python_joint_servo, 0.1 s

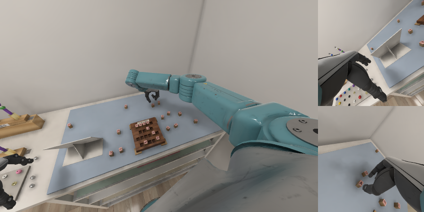R joints 79 25 -80 58 46 -106 124, 585 -319 77, 0 0 -100, -7 -100 0, 16, tips 15 25 124, 15 69 126, 6 44 74. L joints -37 122 25 135 48 -42 80, 427 256 160, 0 0 -100, -98 20 0, 96, tips 15 12 123, 21 -106 124, 4 -106 125. Torso joints 333. Base. Head -35 45. Camera 126 -47 552, 58 -41 -71, -57 -82 0
right.servo_j([1.371, 0.433, -1.404, 1.020, 0.795, -1.845, 2.172])
right.gripper.move(0.016)
right.move_thumb(0.015, 0.025, 0.124)
right.move_index(0.015, 0.069, 0.126)
right.move_middle(0.006, 0.044, 0.074)
left.servo_j([-0.641, 2.135, 0.441, 2.349, 0.844, -0.739, 1.398])
left.gripper.move(0.096)
left.move_thumb(0.015, 0.012, 0.123)
left.move_index(0.021, -0.106, 0.124)
left.move_middle(0.004, -0.106, 0.125)
torso.move(0.333)
base.move(0.000, 0.000, 0.000)
head.move(-0.611, 0.785)

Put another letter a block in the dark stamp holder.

right.servo_j([1.362, 0.420, -1.406, 0.993, 0.788, -1.826, 2.168])
head.move(-0.609, 0.785)
